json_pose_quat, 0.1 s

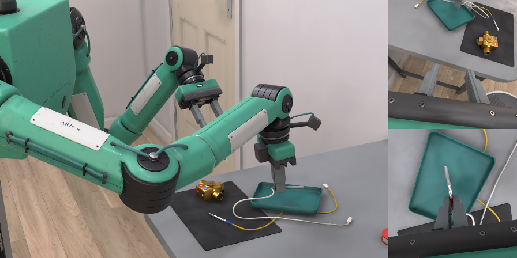R 660 30 46, 10 4 -99, 45 -89 1, 5. L 475 234 107, 50 -58 -64, -75 -66 1, 45. Camera 744 -1282 730, -19 90 -38, 98 19 -3
{"right": {"position": [0.660, 0.030, 0.046], "rotation": [0.006, -0.971, -0.232, -0.053], "gripper": 0.005}, "left": {"position": [0.475, 0.234, 0.107], "rotation": [0.178, 0.827, -0.371, 0.384], "gripper": 0.045}}

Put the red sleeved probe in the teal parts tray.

{"right": {"position": [0.660, 0.031, 0.046], "gripper": 0.000}, "left": {"position": [0.475, 0.235, 0.107], "rotation": [0.177, 0.827, -0.371, 0.384]}}
